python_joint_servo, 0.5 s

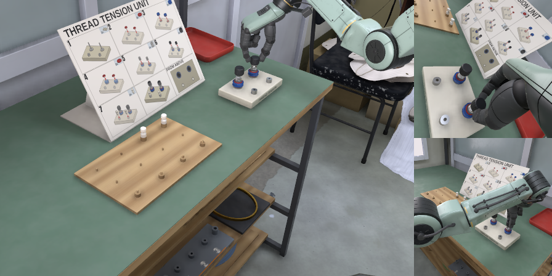R joints 20 28 79 33 -91 -61, 680 -87 92, 0 0 -100, 68 73 0, 12, tips 18 34 149, 21 76 150, 8 54 84, -13 50 74. Torso joints 761. Camera 4 1029 721, 48 -64 -59, -77 -63 6
arm.servo_j([0.344, 0.494, 1.383, 0.585, -1.585, -1.065])
arm.gripper.move(0.012)
arm.move_thumb(0.018, 0.034, 0.149)
arm.move_index(0.021, 0.076, 0.150)
arm.move_middle(0.008, 0.054, 0.084)
arm.move_ring(-0.013, 0.050, 0.074)
torso.move(0.761)

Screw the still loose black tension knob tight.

arm.servo_j([0.343, 0.493, 1.385, 0.584, -1.586, -1.063])
arm.gripper.move(0.013)
arm.move_thumb(0.003, 0.035, 0.149)
arm.move_index(0.037, 0.075, 0.150)
